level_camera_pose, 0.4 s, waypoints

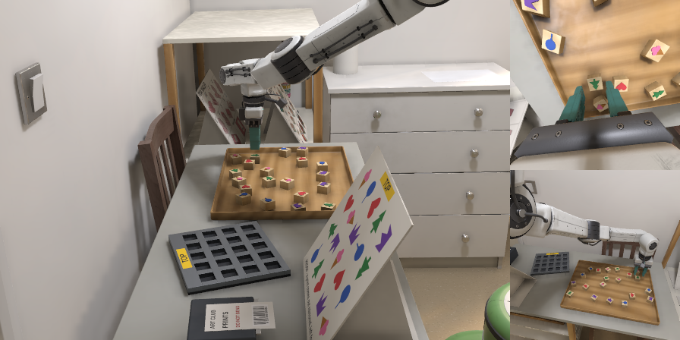R -18 593 1783, 0 100 0, -7 0 -100, 40. Base. Camera 660, -1 36 93, 100 3 0
R495648696500600500493500400040 B500500500

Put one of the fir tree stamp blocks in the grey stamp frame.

R495657696
